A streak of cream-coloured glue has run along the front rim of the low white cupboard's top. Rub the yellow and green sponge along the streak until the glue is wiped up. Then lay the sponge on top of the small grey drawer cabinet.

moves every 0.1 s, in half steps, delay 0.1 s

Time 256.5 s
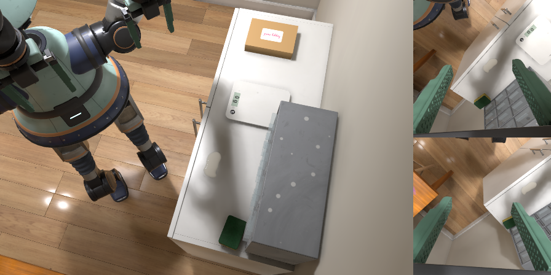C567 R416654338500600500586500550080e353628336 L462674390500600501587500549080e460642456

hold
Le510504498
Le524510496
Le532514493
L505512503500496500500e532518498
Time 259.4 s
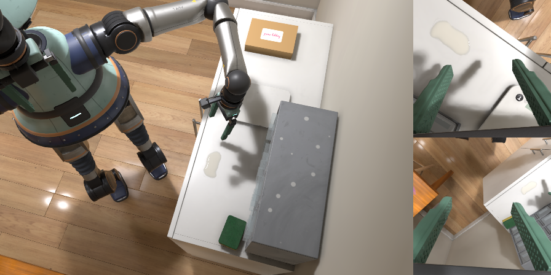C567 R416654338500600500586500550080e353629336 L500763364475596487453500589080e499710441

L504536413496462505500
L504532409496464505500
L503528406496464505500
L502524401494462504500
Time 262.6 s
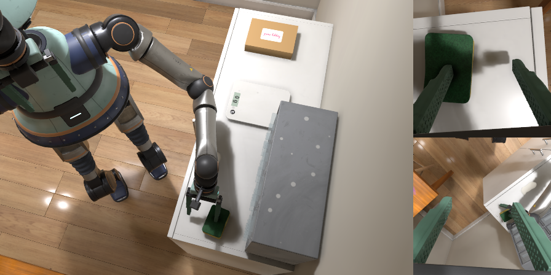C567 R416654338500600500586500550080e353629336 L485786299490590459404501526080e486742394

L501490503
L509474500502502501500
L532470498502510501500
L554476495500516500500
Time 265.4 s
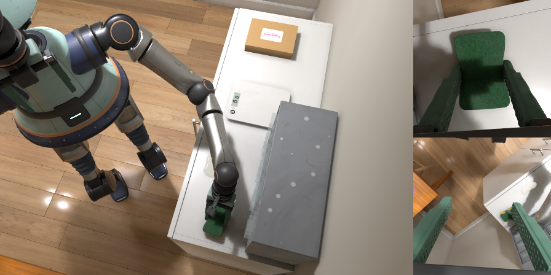C567 R416654337500600500586500550080e353629336 L496785297488591460405500530051e488738390

L490478539500468500497
L491488542499466502500
L491494542499466502497
L491498542500466500500
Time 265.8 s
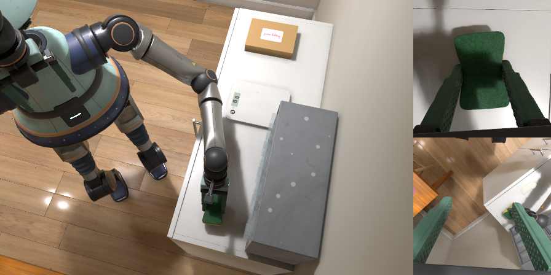C567 R416654338500600501586500550080e353629336 L494783305497590457400500508047e490740401

L491502542500466500497
L490502544500466500500
L492502543502466501497
L492504543502466501500
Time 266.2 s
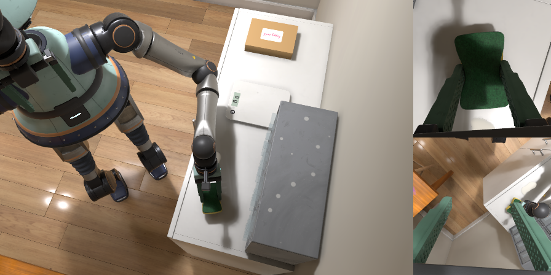C567 R416654338500600500586500550080e353629336 L492783315508590458401500483044e490742410

L490506544500466500500
L490514544500466500500
L491522542500466500500
L494526535500474500500
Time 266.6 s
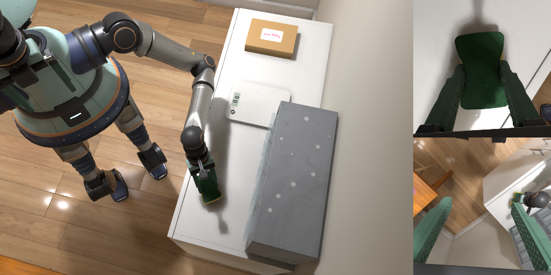C567 R416654338500600500586500550080e353629336 L490786324518590461409500458044e488745417

L495528524500482500500
L496518513502490501500
L497508505
hold
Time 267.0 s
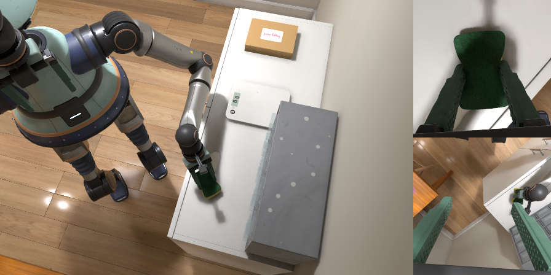C567 R416654338500600500586500550080e353628336 L490789327521590463413500450044e486746419

hold
L500504504
L505504518
L510504534
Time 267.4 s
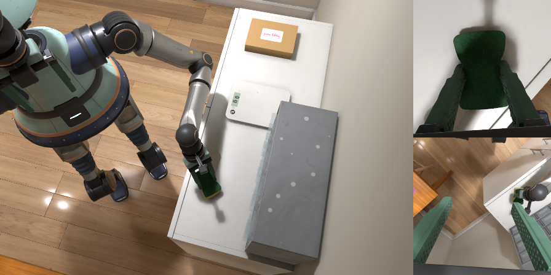C567 R416654337500600500586500550080e353629336 L490789329521590463413500450044e487746421

L516506550
L520506559
L520504563
L520504563
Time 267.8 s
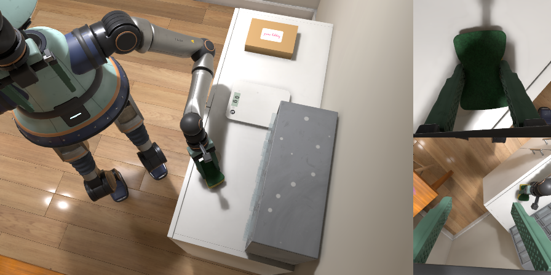C567 R416654337500600500586500550080e353629336 L494789340521590463413500450044e489739433

L520506563
L520506563
L522506564502500501500
L522506564
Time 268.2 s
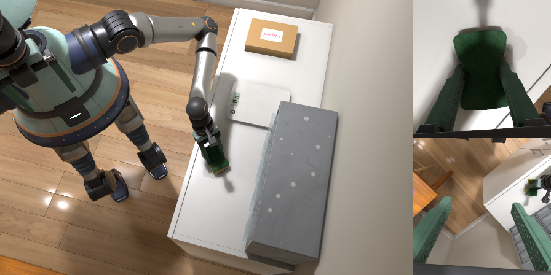C567 R416654338500600501586499550080e353629336 L499790355521590463413500450044e492726446

L518504555
L513504542
L504506511
L493506479
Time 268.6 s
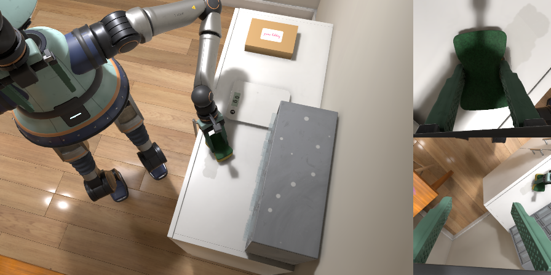C567 R416654337500600500586499550080e353629336 L501790360521590463413500450044e494713450

L484506455
L480504441
L479504439
L478506436
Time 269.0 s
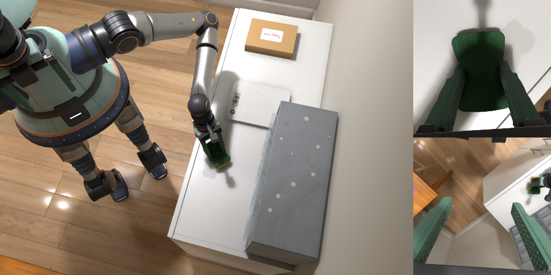C567 R416654338500600500586500550080e353629336 L497790350522591464413500450044e491731443

L478504436
L476504435
L478504436
L477504438
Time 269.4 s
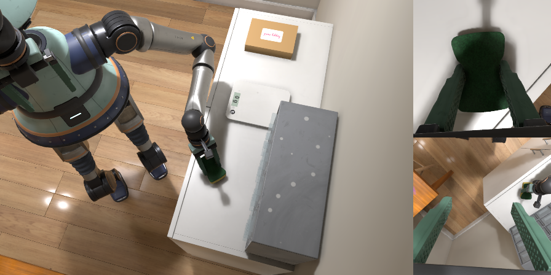C567 R416654338500600500586500550080e353629336 L493790337522591464413501450044e488742429

L480504446
L484506455
L491506473
hold
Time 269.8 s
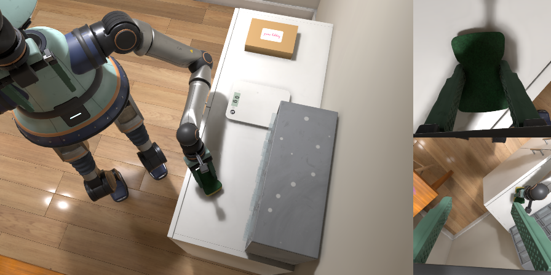C567 R416654338500600500586500550080e353629336 L490790328522591464413501450044e486746420

hold
hold
L499476497
L501444498499498502500
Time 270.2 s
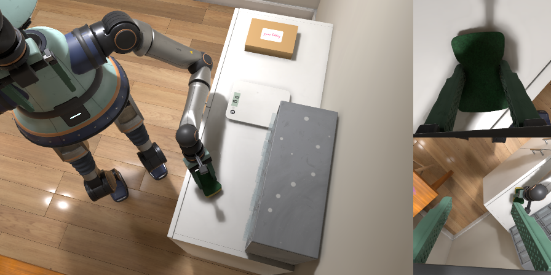C567 R416654337500600500586500550080e353629336 L490786328521591463413500450044e486746419

L510414503500492500500
L518400509500484500500
L529390514500476500500e531462473
L537394516500472500500e543440476
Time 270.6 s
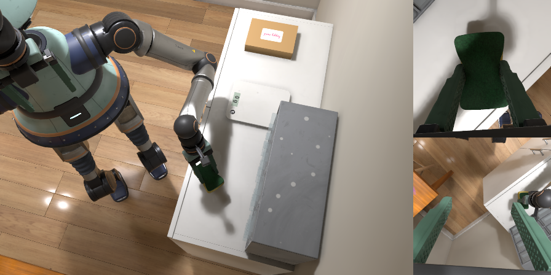C567 R416654338500600500586500550080e353629336 L494767330525590466420500440044e492740415

L539396517500470500500e548422479
L540394519502468501500e546414482
L539396521502468501500e537416483
L541394520500466500500e532414484
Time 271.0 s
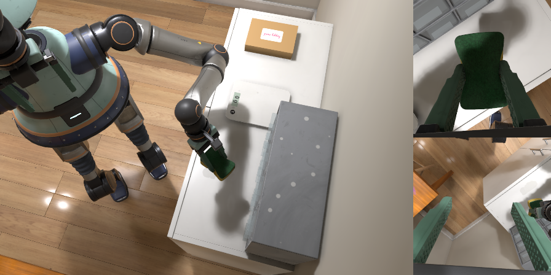C567 R416654338500600500586500550080e353628336 L502744334533591473436500423044e501723411

L537396520499468502500e525416485
L540394519500468500500e520416487
L538400518500470500497e513410491
L540400517500470500500e511400501
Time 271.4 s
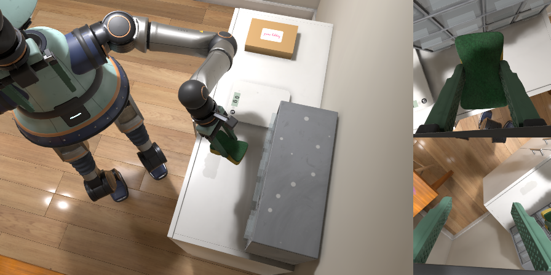C567 R416654337500600500586500550080e353628336 L510722338538591482456500410043e505704408

Re498498499 L553412515500474500500e502410505
L572420513498476499500e498428504
L591446504498482499500e496444505
L605472495500490500500e495456502
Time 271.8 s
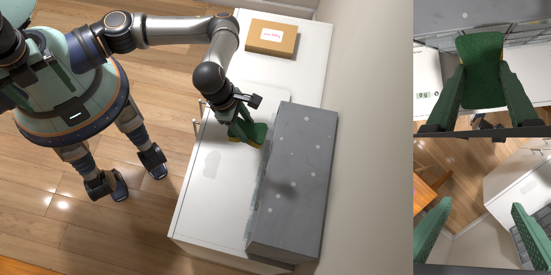C567 R416654338500600500586500550080e353628336 L528706340540591489473500404042e505687409

L613492492501496498500e495472491
L612502490
L599510488
L583518489
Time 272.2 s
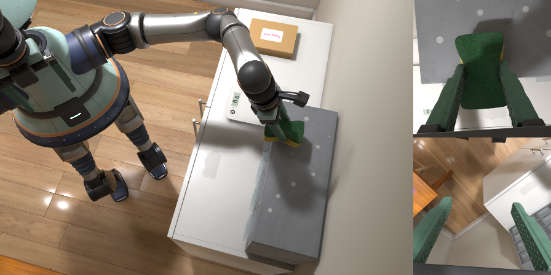C567 R416654338500600500586500550080e353629336 L550706338540591490474500403042e504683405

L555528491
L531536495
L515536496
L505526498
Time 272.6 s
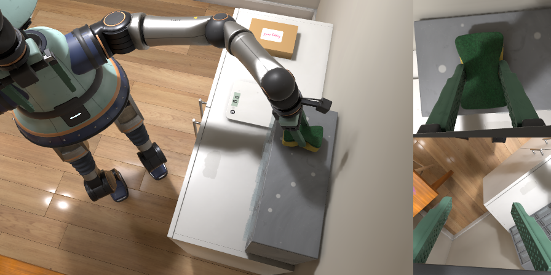C567 R416654338500600500586500550080e353629336 L557712337540591489474500403042e504685403

L501514498
hold
hold
hold
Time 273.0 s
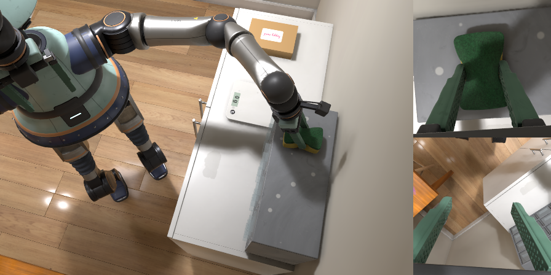C567 R416654338500600500586500550080e353629336 L557714337541591489474500403043e505686404

L500504500500500500527
hold
hold
hold
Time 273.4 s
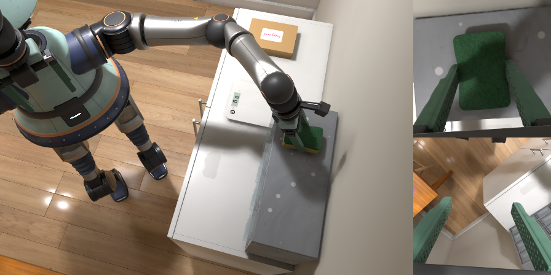C567 R416654338500600500586500550080e353629336 L557714337541591489474500403067e505687404

hold
hold
L496490500500500500510
L488472503
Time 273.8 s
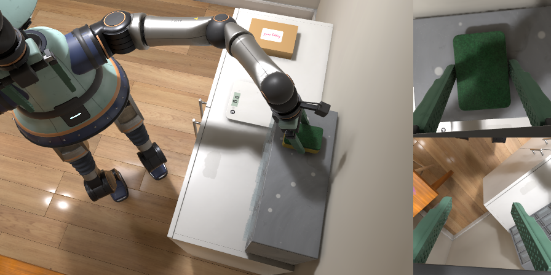C567 R416654337500600500586500550080e353629336 L556714337541591489474500403076e505686404

L478448505
L465422508
L460412509
L464424509
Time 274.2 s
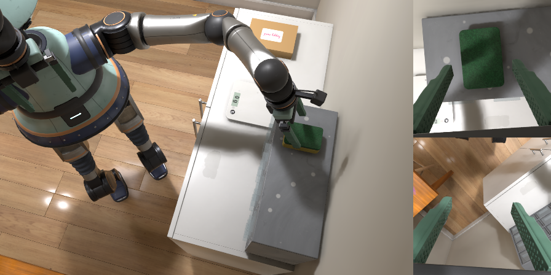C567 R416654338500600500586500550080e353629336 L550699339541590489474500404080e504681403

L474444507
L488472503
hold
hold
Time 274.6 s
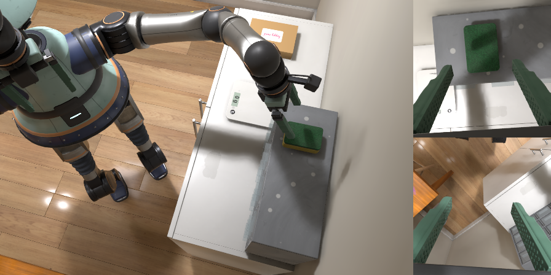C567 R416654337500600500586500550080e353629336 L546691340541591489474500403080e503677402

hold
hold
hold
hold
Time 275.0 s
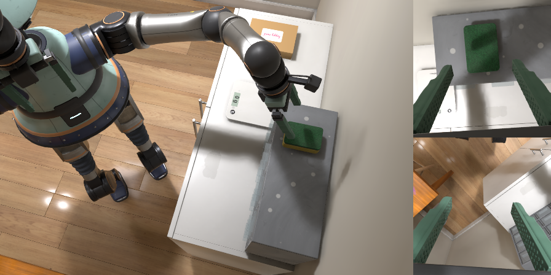C567 R416654338500600500586500550080e353629336 L546692340541591489474500403080e503677402

hold
hold
hold
hold
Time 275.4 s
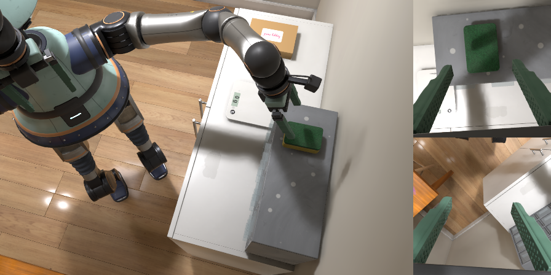C567 R416654338500600500586500550080e353629336 L546692340541591489474500403080e503677402

hold
hold
hold
hold
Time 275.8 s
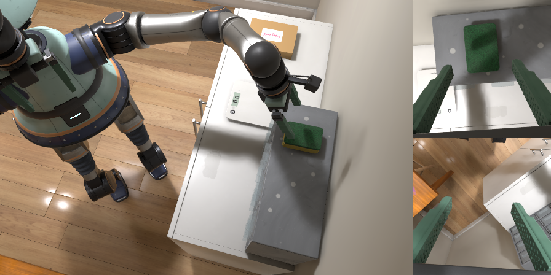C567 R416654338500600500586500550080e353629336 L546692340541591489474500403080e503677402

hold
hold
hold
hold
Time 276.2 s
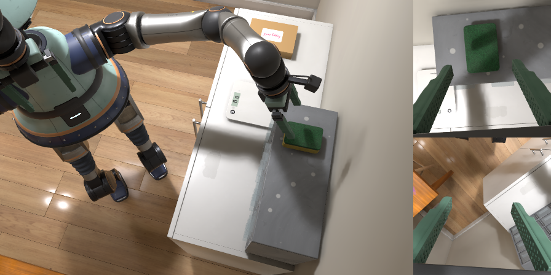C567 R416654338500600500586500550080e353629336 L546692340541591489474500403080e503677402

done
